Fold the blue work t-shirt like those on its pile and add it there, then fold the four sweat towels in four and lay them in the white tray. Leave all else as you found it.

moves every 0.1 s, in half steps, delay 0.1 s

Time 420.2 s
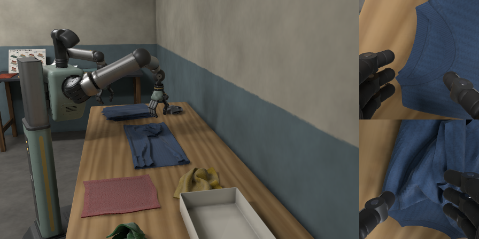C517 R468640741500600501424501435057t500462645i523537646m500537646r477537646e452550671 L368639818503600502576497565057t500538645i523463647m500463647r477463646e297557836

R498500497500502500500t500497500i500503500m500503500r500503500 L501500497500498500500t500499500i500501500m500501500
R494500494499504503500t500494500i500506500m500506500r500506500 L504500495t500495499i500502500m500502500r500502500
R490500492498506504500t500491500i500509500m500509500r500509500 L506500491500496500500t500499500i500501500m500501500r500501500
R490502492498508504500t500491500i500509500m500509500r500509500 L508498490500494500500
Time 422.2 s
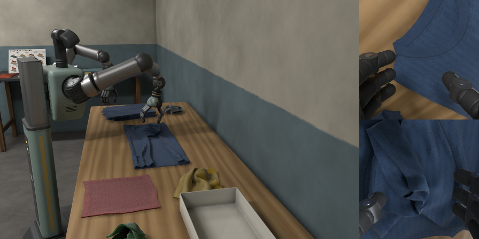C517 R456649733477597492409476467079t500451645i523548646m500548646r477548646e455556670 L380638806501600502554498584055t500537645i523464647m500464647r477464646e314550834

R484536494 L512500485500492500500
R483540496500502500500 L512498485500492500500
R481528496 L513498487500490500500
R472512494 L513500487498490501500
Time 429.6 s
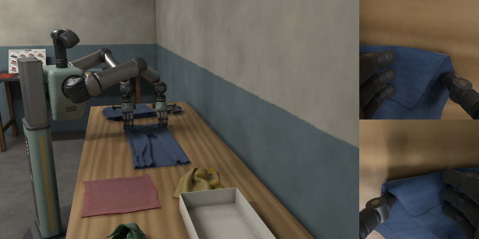C517 R470664767501600495523495403055t500463645i523536647m500536646r477535647e444564705 L417664756502600495478505597055t500537645i523464647m500464647r477464646e373561811

L499508498
Rr500501500
Rt500499501 L500506500
Ri500499500
hold
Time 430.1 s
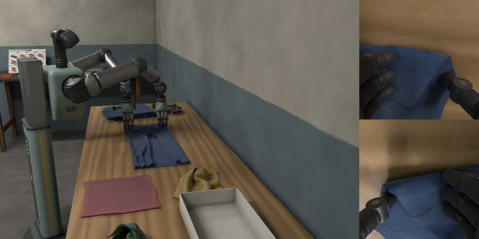C517 R470664767501600496522495403055t500463645i523536647m500535646r477535646e444564704 L417665756501600495478505597055t500537645i523464647m500465647r477464646e373561811

hold
Rt500501500 L499504498t500499500
Rt500507499i500497500m500497500r500497500 Lt500493499i500503500m500503500r500503500
R498506494t500513497i500493499m500493499r500493499 L500506496t500487497i500507499m500507499r500507499
R499506491t500518496i500490499m500490499r500490499 Lt500482496i500510499m500510499r500510499
Rt500517496i500490498m500490498r500490498 L500504496t500484497i500510499m500510499r500510499
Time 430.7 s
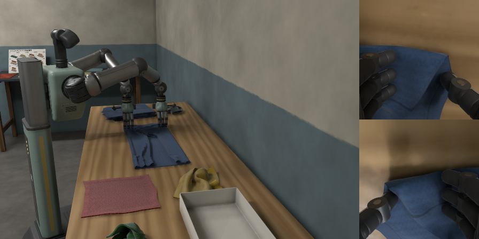C517 R470664766501600496523495403048t500468644i523533646m500534646r477533646e444564704 L417665756502600495478505597048t500532644i523467646m500467646r477466646e373561811

R500504496t500513497i500491499m500491499r500491499 L500504496t500487498i500509499m500509499r500509499
R500504496t500509498i500492499m500491499r500492499 L500504496t500490498i500509499m500509499r500508499
R500504496t500503500m500494500 Lt500496500
R498504497t500500501i500496500r500496500 L501504497t500500501i500504500m500504500r500504500
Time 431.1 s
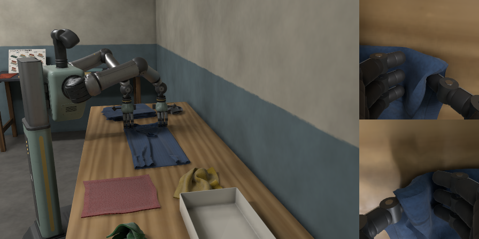C517 R470664765501600495522495403022t500484641i523523645m500524645r477523645e444564703 L417665755502600494478506597022t500516641i523477645m500477645r477477645e374562811

R498504497t500498502i500498501m500498501r500498501 L500506496t500503503i500502501r500502501
R500506496m500498501 Lt500503502i500500501m500501501
R500506496t500498502 L500504496t500505502i500499501m500499501r500499501
R500506496t500503500i500497500m500496500r500497500 Lt500505502i500497501m500497501r500497501
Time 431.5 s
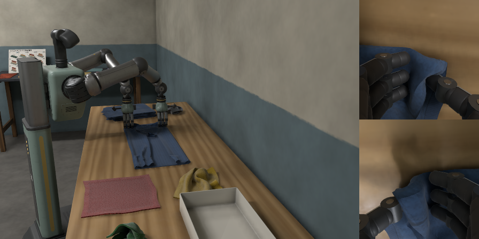C517 R470664764501600495522495403020t500483642i523520645m500521645r477520645e445564703 L417665754502600494478506597018t500517643i523481645m500481645r477480645e374562810

R500506496t500506498i500496499m500495499r500496499 L500506496t500501501i500499501m500499501r500499501
R498506494t500511497i500494499m500493499r500494499 L500506496t500495499i500501500m500501500r500502500
R500506496t500510497i500494499m500493499r500494499 L500506496t500489497i500505499m500505499r500505499
R500506496t500509497i500494499m500494499r500495499 L500506493t500486495i500506498m500506498r500507498
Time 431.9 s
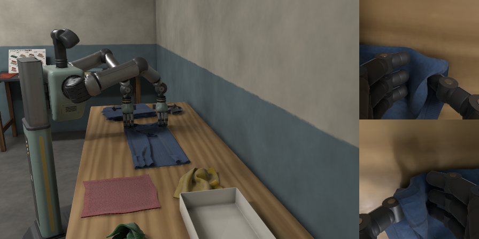C517 R471664764501600495522495403014t500486642i523517645m500518645r477517645e445564702 L417665753502600495478506597020t500518643i523481645m500481646r477480646e374562810

R500504496t500507497i500495499m500494499r500495499 Lt500488496i500506499m500506499
R500504496t500507498i500496499m500494499r500495499 L500504496i500505499m500505499r500505499
R500506496i500496499m500494499 Lt500494498i500504500m500505500r500504500
R500506496i500497500m500494499r500496500 L498504497i500504500r500504500
